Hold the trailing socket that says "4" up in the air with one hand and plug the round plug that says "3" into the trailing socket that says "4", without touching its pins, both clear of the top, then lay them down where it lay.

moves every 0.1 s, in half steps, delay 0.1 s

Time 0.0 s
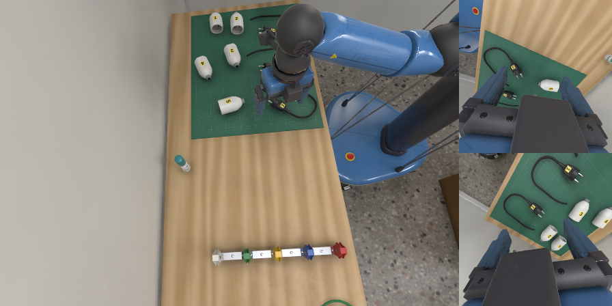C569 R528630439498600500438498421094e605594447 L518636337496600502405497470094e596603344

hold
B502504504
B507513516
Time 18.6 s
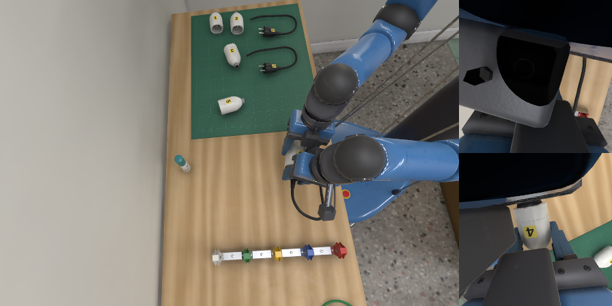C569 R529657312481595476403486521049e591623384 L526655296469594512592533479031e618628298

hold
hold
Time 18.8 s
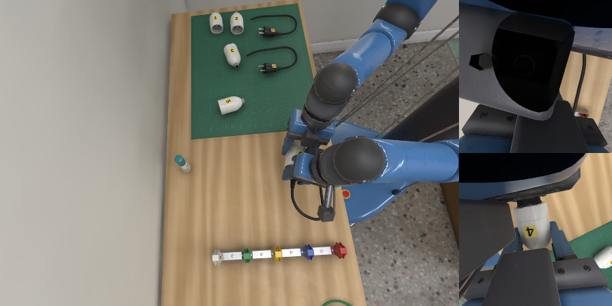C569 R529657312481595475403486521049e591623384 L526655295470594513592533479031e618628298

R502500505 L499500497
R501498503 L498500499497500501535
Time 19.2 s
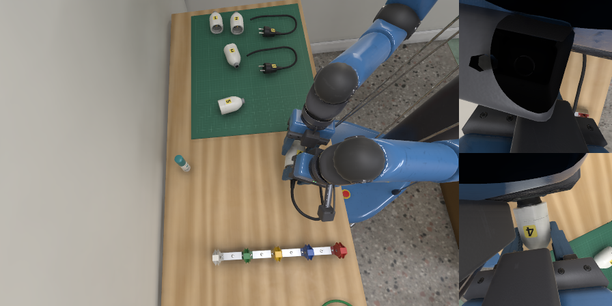C569 R529657312481595475403486521049e591623384 L526655296469594512592533479031e618628298

hold
hold
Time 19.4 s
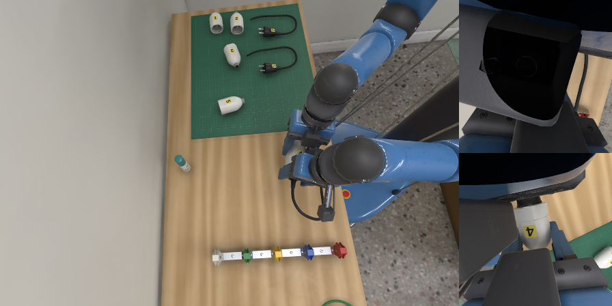C569 R530657312481595476403486520049e591623384 L526655295469594512592533479058e618628298

hold
L502496501
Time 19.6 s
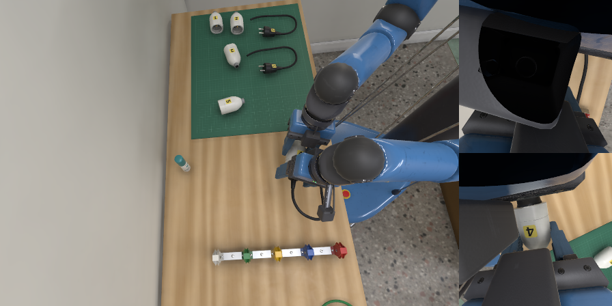C569 R529657312481595476403486520049e591623384 L526655295469594512592533479066e618628298

L510472497
R499498502500502500500 L515448489498498499500
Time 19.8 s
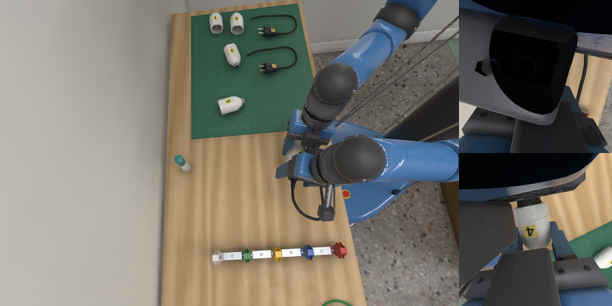C569 R529657312481595476403486520049e591623384 L526654295469594512592533479066e618628298

R489500506498508499500 L517440459496490500500
R478500511499516497500 L516446429491482501500
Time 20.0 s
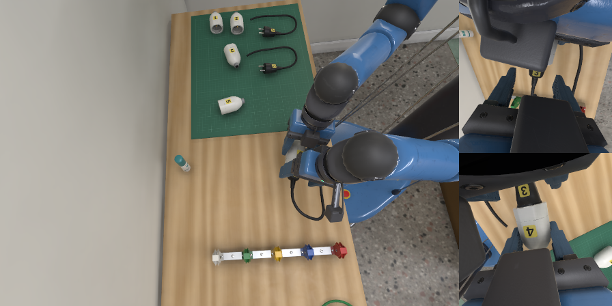C569 R529657312481595476403486521049e591623384 L528647293469594510592533480066e617628298

R467500517497524497500 L515462405487476499500
R459502522497532497500 L515476394486472498500
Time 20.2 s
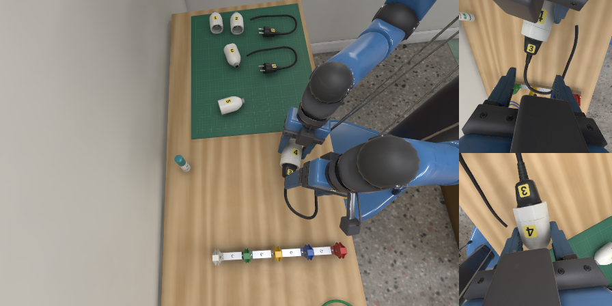C569 R526657314480595477405487529049e590623384 L530642284468595504594532486066e616628297

R452502528498540495500 L518484393485472500500
R445500534496544494500 L521488401486474498500
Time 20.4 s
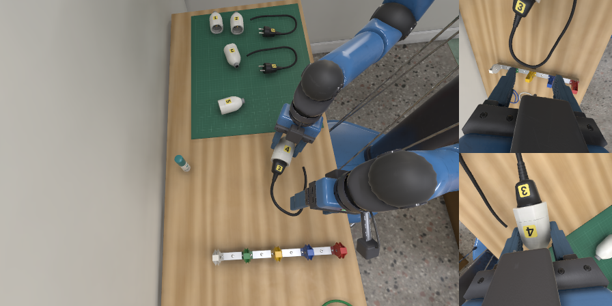C569 R521658316479595478410489541049e589623384 L532640273468595496595532494066e614628296

R443500539496546494500 L522490420488478497500
R442500541495546496500 L519492443492482499500
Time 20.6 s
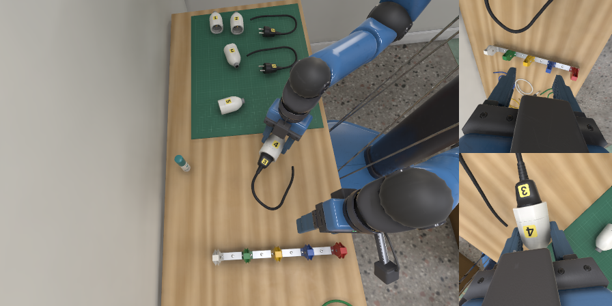C569 R515658320478596481418492556049e586622383 L534639262469595489595531502066e613627295

R441500543495548496500 L511496468494490500500
R444502546495548496500
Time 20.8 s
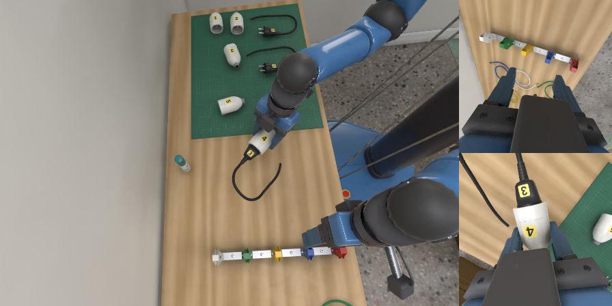C569 R508658325477596483429495570049e583621383 L536638257470594485595531506066e613627295

R446500547494546498500
R447498550494546498500
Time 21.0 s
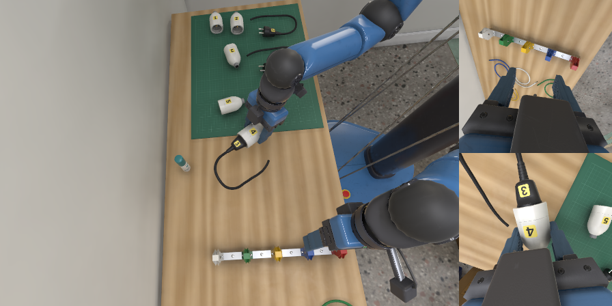C569 R502658330475596486443497582049e580620383 L536638257471594484595531506066e613627295

R449498550495548496500
R450498553494548498500
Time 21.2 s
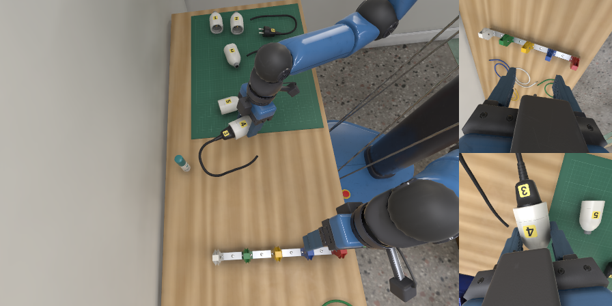C569 R496658335475596488459500591049e578619384 L536638257471594484595531506066e613627295

R451500556494548498500
R452498558494548498500
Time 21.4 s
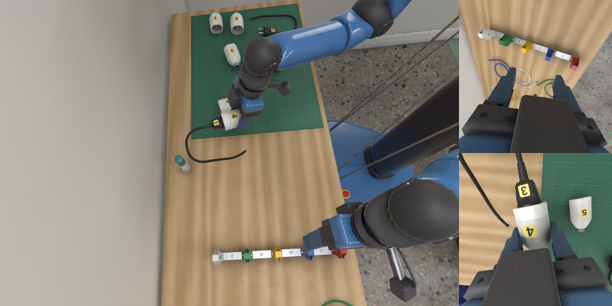C569 R491659341474596491477502597049e575618385 L536638257471594484595531506066e613627295

R454498559494546498500
R456498560494546500500
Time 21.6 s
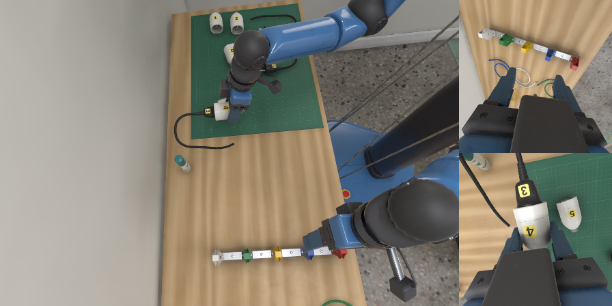C569 R485658348474596494495505600049e572617386 L536638257471594484595531506066e613627295

R457496562496548500500
R461498564496548500500
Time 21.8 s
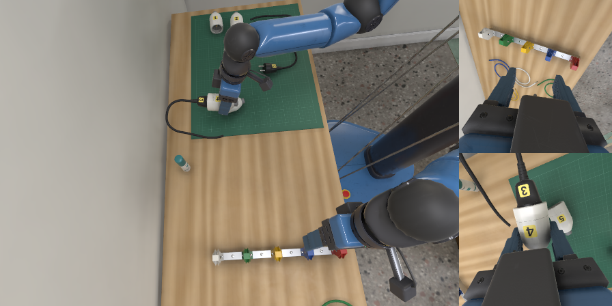C569 R480658354474596497513507599049e569616387 L536638257471594484595531506066e613627295

R463498565496546500500
R464498567496546500500
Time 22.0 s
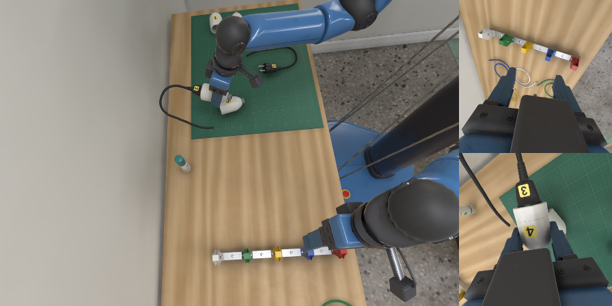C569 R476658361473596500531509595049e566615388 L536638257471594484595531506066e613627295

R465498570495548502500
R467500571495548502500
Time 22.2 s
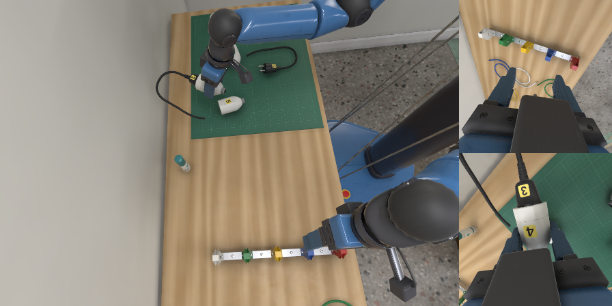C569 R471658369474596503547510588049e563613390 L536638257471594484595531506066e613627295

R470502572495548502500
R472502573495548502500
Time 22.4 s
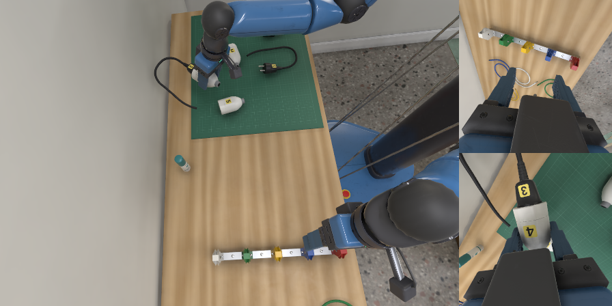C569 R468659377474596505562512577049e561612392 L536638257471594484595531506066e613627295

R474504574495546502500
R476506574495546502500
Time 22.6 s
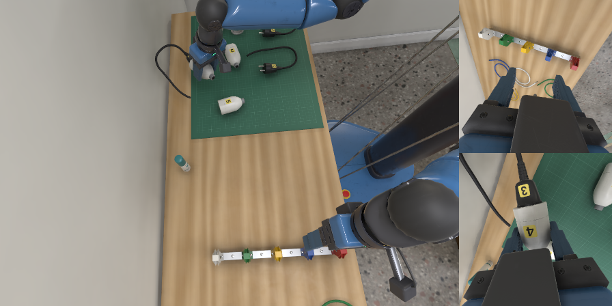C569 R465659385475596508575514564049e558611395 L536638257471594484595531506066e613627295

R477514577497548503500
R480526574497544503500
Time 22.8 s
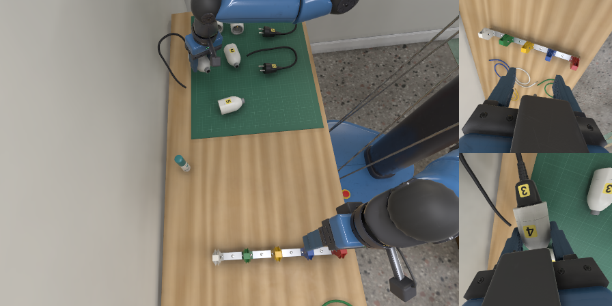C569 R462660393476597510586516549049e556610397 L536638257471594484595531506066e613627295

R487552553497530503500
R495576528499516502500
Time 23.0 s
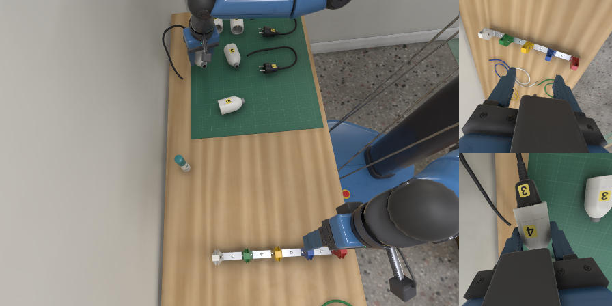C569 R460664401477597512592517535049e553608400 L536638257471594484595531506066e613627295

R503578510
R504566500501502503500
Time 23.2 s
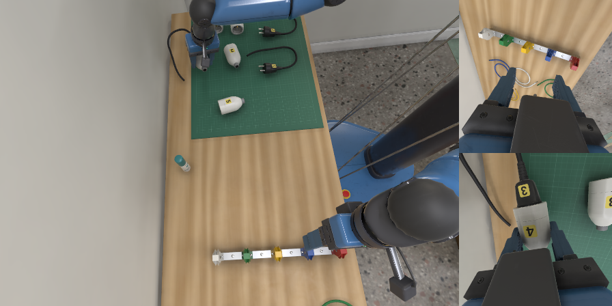C569 R459674403478597513594517530049e552607401 L536638257471594484595531506066e613627295

R505550498
R504534500
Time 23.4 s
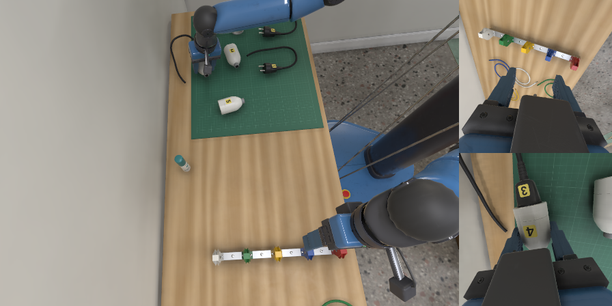C569 R460681403477596514594518530049e551606401 L536638257471594484595531506066e613627295

R503516499
hold
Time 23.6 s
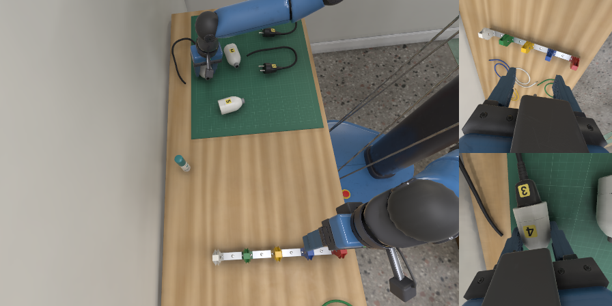C569 R460684403477596514594518530049e551606401 L536638257471594484595531506066e613627295

R500498500
hold
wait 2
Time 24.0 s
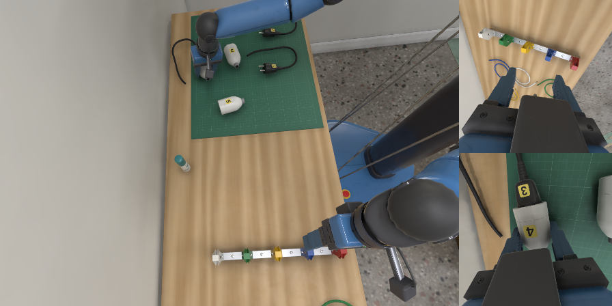C569 R460684403477596514594518530049e551606401 L536638257471594484595531506066e613627295

L501498498
R498498499
hold
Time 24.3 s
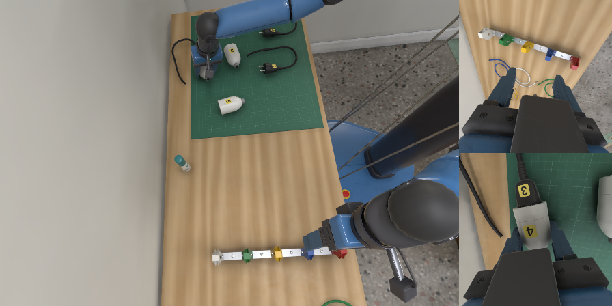C569 R460684403477596514594518530049e551606401 L536638256471594484595531506066e613627295

hold
hold
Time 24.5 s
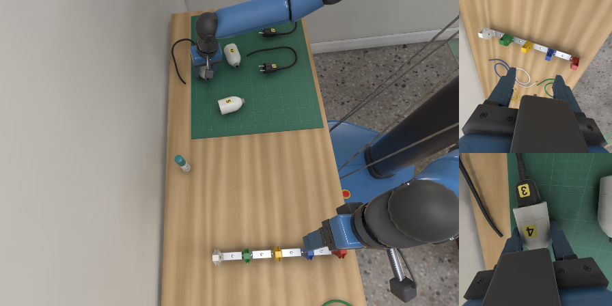C569 R460684403477596514594518530049e550605401 L536638256471594484595531506066e613627295

R503500499
R502502501500500500523
R500502500
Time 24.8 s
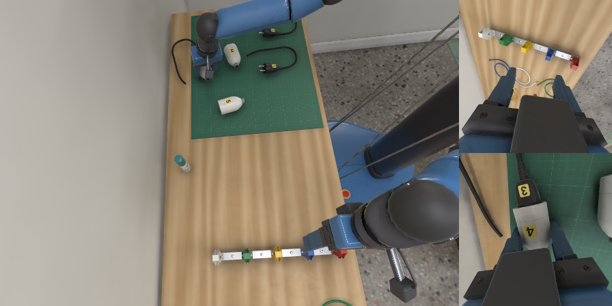C569 R460684403477596514594518530049e550606401 L536638256471594484595531506066e613627295

hold
hold
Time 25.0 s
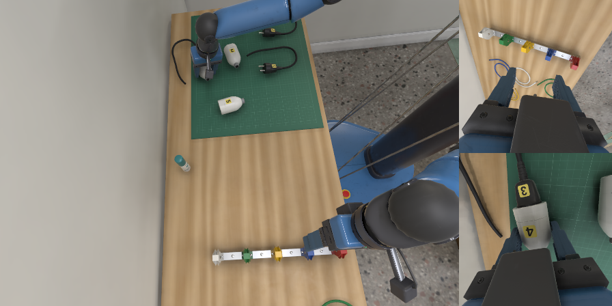C569 R460684403477596514594518530060e550605401 L536638256471594484595531506066e613627295

hold
hold
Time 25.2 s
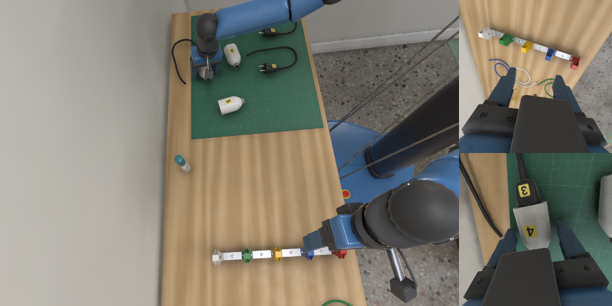C569 R460685403477596514594518530072e550605401 L536638256471594484595531506066e613627295

R502494501
R505472498
R509448493
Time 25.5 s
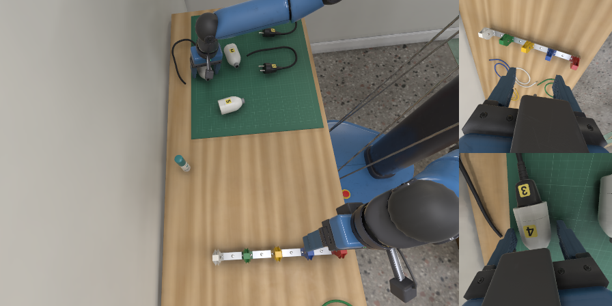C569 R460684403477596514594518530072e550606401 L536638256471594484595531506066e613627295

R523432490
R537424494
